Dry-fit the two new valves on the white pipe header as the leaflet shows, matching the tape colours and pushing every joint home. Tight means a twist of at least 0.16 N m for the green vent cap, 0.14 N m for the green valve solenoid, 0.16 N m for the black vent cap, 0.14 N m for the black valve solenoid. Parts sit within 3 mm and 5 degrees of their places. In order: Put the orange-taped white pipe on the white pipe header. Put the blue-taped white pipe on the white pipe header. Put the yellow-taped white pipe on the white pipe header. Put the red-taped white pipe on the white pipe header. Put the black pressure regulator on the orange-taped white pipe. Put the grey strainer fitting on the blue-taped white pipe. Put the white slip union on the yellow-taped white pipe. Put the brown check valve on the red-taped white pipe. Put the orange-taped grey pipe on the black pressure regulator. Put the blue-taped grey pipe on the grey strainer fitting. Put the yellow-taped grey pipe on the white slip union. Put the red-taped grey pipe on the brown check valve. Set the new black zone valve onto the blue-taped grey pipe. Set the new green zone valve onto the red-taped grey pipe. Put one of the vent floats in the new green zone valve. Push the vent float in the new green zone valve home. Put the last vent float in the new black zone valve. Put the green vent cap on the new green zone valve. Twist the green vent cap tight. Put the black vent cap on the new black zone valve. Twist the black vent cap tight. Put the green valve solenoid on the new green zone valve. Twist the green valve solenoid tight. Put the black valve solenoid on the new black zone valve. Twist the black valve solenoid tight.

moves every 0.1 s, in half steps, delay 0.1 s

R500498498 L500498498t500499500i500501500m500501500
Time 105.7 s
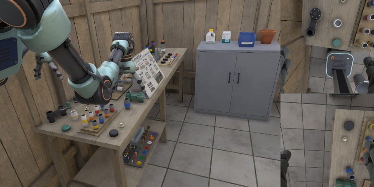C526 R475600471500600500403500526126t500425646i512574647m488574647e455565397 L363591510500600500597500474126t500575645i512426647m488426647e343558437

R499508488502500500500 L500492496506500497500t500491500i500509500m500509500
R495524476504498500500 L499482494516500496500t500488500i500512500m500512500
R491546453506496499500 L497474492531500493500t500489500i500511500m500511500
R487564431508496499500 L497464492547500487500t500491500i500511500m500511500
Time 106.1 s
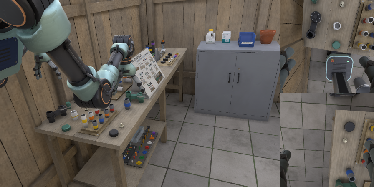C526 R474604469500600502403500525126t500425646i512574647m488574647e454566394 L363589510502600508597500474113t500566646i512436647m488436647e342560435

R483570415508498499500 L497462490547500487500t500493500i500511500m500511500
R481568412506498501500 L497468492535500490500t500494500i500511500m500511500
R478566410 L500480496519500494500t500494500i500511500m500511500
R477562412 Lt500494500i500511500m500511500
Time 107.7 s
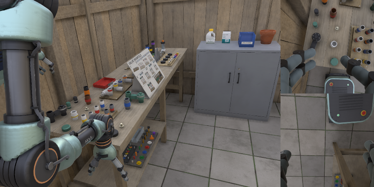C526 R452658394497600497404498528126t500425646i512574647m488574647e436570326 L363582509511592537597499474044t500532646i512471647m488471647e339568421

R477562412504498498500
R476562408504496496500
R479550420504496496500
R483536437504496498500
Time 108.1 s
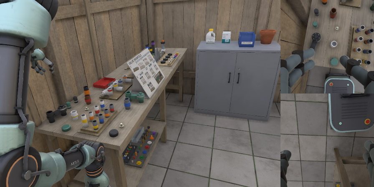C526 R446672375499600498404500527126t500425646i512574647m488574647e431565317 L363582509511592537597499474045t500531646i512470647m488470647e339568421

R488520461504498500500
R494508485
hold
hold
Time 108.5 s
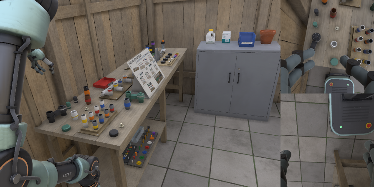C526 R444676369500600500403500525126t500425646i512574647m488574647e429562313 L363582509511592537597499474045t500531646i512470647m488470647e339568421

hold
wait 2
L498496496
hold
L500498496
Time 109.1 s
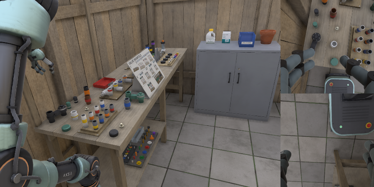C526 R444676369500600500403500525126t500425646i512574647m488574647e430563313 L363582509511592537597499474045t500531646i512470647m488470647e339568421

hold
hold
hold
B501496501
B502490504
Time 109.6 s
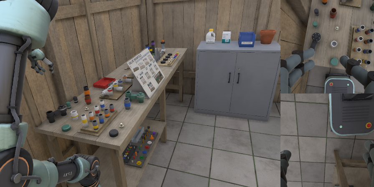C526 R444676369500600500403500525126t500425646i512574647m488574647e430563313 L363582509511592537597499474045t500531646i512470647m488470647e339568421

B504482506
B505475509
R506502497 B507468511
B509461513
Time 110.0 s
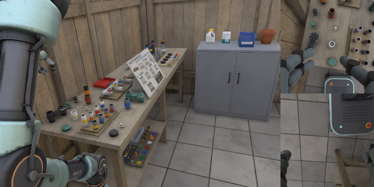C526 R452675370500600500403500523126t500425646i512574647m488574647e437563313 L367582508511592538597498476045t500531646i512470647m488470647e345568420

B510456515
B511451517
B512446519
B513442520
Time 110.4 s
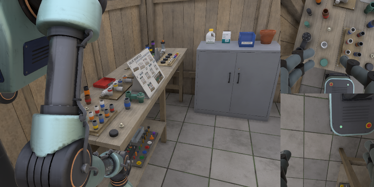C526 R471676373500600500402500519126t500425646i512574647m488574647e457563315 L380582507509592538598499481045t500531646i512470647m488470647e361568418

B514437522
B515434523
B516431524
B516430525
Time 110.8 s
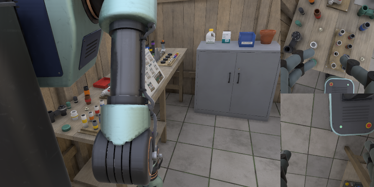C526 R498676378500600500401500513126t500425646i512574647m488574647e487563320 L398581506506592539599499487045t500531646i512470647m488470647e383568416

B517427526
B517428525
B517428525
B516429525
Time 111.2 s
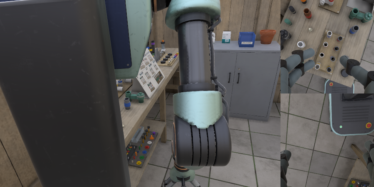C526 R527676386500600500400500505126t500425646i512574647m488574647e520563327 L419581506503592539600499494045t500531646i512470647m488470647e410568416

B516430525
B515432524
B515436522
B514439521
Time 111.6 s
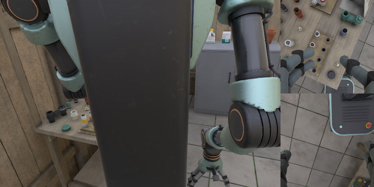C526 R555676396500600500400500498126t500425646i512574647m488574647e552563337 L438581508500592539600499502045t500531646i512470647m488470647e436568417

B513443520
B512447519
B511452517
B509458515
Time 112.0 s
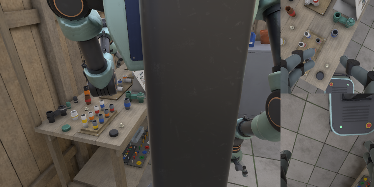C526 R576676405500600500400500492126t500425646i512574647m488574647e578563347 L453582511498592539600499507045t500531646i512470647m488470647e457568420

B507466512
B506471510
B505478507
B503484505
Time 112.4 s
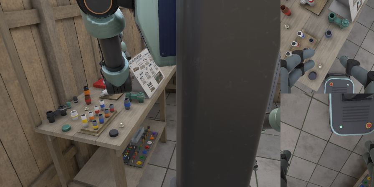C526 R589676412500600500401500489126t500425646i512574647m488574647e594563353 L463581513497592539599499511045t500531646i512470647m488470647e471568422

B502492503
L497498497 B502497501
B505497501
B510493503
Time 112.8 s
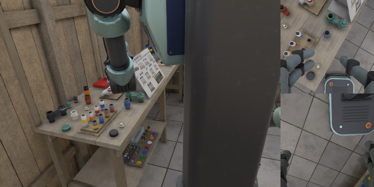C526 R592676413500600500401500488126t500425646i512574647m488574647e599563356 L464581513497592539599499512045t500531646i512470647m488470647e475568423

B516489506
B522485507
B527481508
B532477510
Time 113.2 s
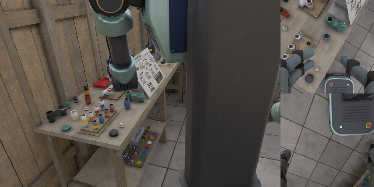C526 R595676422500600500401500486126t500425646i512574647m488574647e602563363 L465581519496592539599498513045t500531646i512470647m488470647e477568428

B536474512
B541472513
B545469514
B549466515
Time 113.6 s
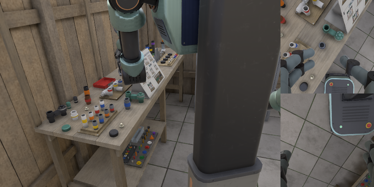C526 R603676441500600500402500483126t500425646i512574647m488574647e611563381 L470581534495592539599499517045t500531646i512470647m488470647e484568443

B551465516
B555462518
B557461518
B560459519
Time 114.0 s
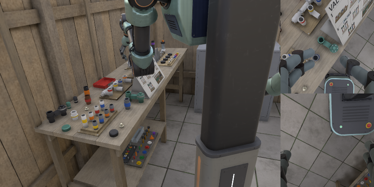C526 R612676468500600500402500478126t500425646i512574647m488574647e623563408 L475581555493592538598499522045t500531646i512470647m488470647e493568463

B562458519
B563457520
B562458519
B561458519
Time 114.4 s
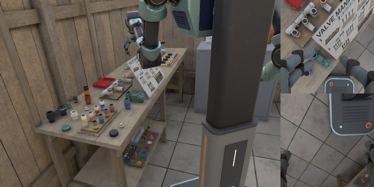C526 R621676501500600500404500472126t500425646i512574647m488574647e635563441 L479582580491592538596499527045t500531646i512470647m488470647e502568489

B562458520
B559460519
B558460518
B555462517
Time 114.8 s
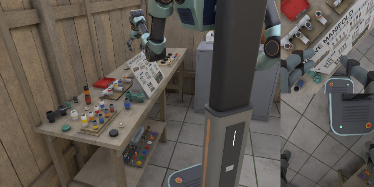C526 R628676533500600500406500467126t500425646i512574647m488574647e646563475 L482581604488592537595499533045t500531646i512470647m488470647e510568515

B553464517
B552465516
B547467515
B542471513
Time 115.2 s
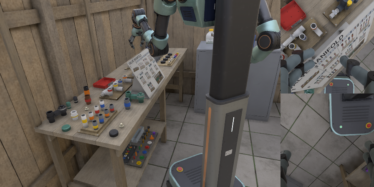C526 R632676562500600500407500462126t500425646i512574647m488574647e653563505 L483581625487592537593499537045t500531646i512470647m488470647e516568538

B538474512
B533477511
B529479510
B524483508
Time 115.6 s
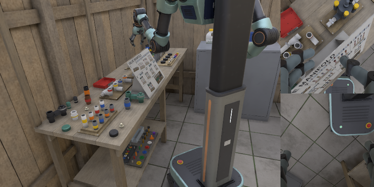C526 R635676582500600500409500459126t500425646i512574647m488574647e658562527 L483581640485592536591499540045t500531646i512470647m488470647e520568555

B519487506
B513491504
B507495502
hold
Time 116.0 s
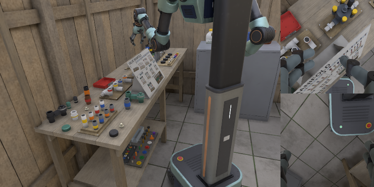C526 R636676592500600500409500458126t500425646i512574647m488574647e660562538 L483582647485592536591499542045t500531646i512470647m488470647e521568563

hold
hold
hold
hold
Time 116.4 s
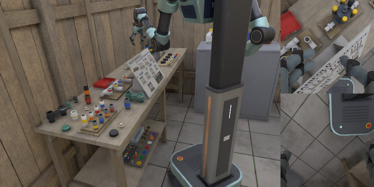C526 R635676591500600500409500458126t500425646i512574647m488574647e660562539 L483581646485592536591499542045t500531646i512470647m488470647e521568564

hold
hold
hold
hold
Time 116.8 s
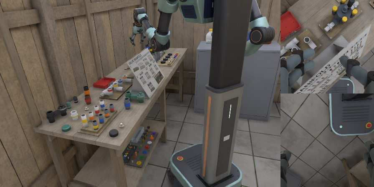C526 R635676591500600500409500458126t500425646i512574647m488574647e660563539 L483582647485592536591499542045t500531646i512470647m488470647e521568564

E505499
E525496
E557492
E592487
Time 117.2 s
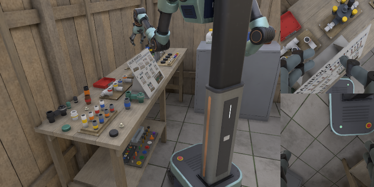C526 R635676591500600500409500458126t500425646i512574647m488574647e660563539 L483581647485592536591499542045t500531646i512470647m488470647e521568564

E619483
E632481
E628481
E609484
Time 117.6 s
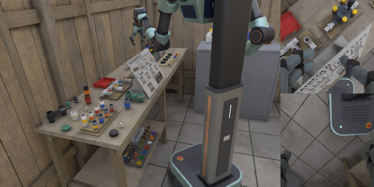C526 R635676591500600500409500458126t500425646i512574647m488574647e660563539 L483581647485592536591499542045t500531646i512470647m488470647e521568564

E577489
hold
hold
hold
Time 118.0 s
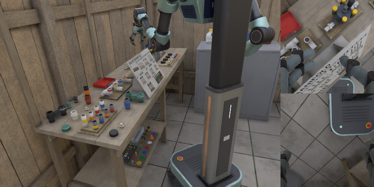C526 R635676591500600500409500458126t500425646i512574647m488574647e660563539 L483581647485592536591499542045t500531646i512470647m488470647e521568564

hold
hold
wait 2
L493490487498502500500
L483484474498506498500
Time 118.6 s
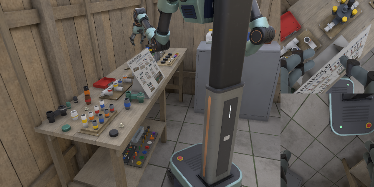C526 R635676591500600500409500458126t500425646i512574647m488574647e660563539 L483581647485592536591499542045t500531646i512470647m488470647e521568564

L464496450496510496500
L448516425492516497500
L438530412489520495500
L436536410487520495500
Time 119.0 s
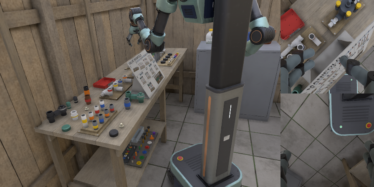C526 R636676591500600500409500458126t500425646i512574647m488574647e660563539 L476582638488594533594499535045t500531646i512470647m488470647e509569556

L438536414487522495500
L440536416485524496500
L442536416484524498500
L442536416484526498500
